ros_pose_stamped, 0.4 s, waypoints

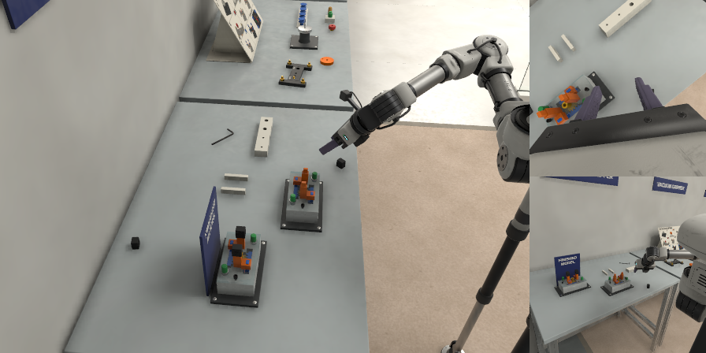R 692 -145 126, 58 -24 -78, -38 -92 0, 60. Base. Camera 646 992 952, 15 -75 -64, -98 -20 0
pose: {position: {x: 0.6923, y: -0.1447, z: 0.1257}, orientation: {x: 0.924, y: -0.185, z: 0.328, w: 0.065}}
gripper: {position: 0.0597}
base: {forward: 0.0000, left: 0.0000, turn_left: 0.000}

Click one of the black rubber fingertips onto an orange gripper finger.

pose: {position: {x: 0.6549, y: -0.2089, z: 0.0574}, orientation: {x: 0.889, y: -0.321, z: 0.304, w: 0.116}}
base: {forward: -0.0001, left: 0.0000, turn_left: 0.000}
